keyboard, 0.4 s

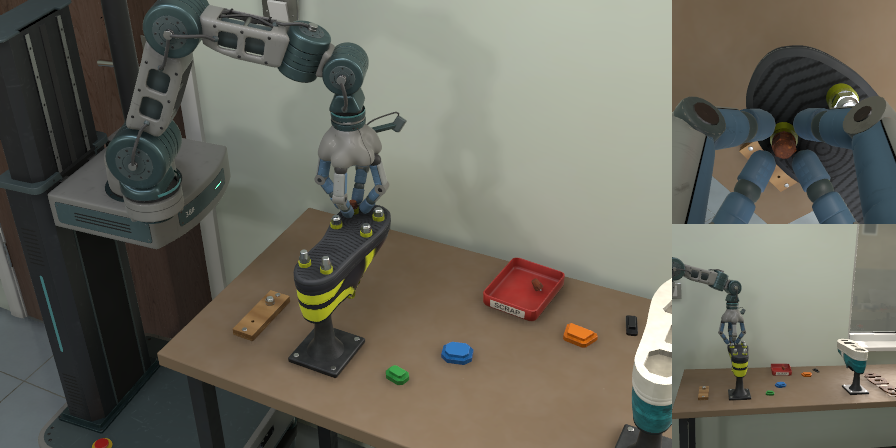R -21 937 1465, 0 100 0, -37 0 -93, 26, tips 0 -22 157, 23 0 157, 0 22 157, -23 0 157. Base. Camera 1157, -3 56 83, 100 5 0

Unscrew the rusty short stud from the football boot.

> e44 x12 thumb 0 7 0 index -6 0 0 middle 0 -6 0 ring 7 0 0
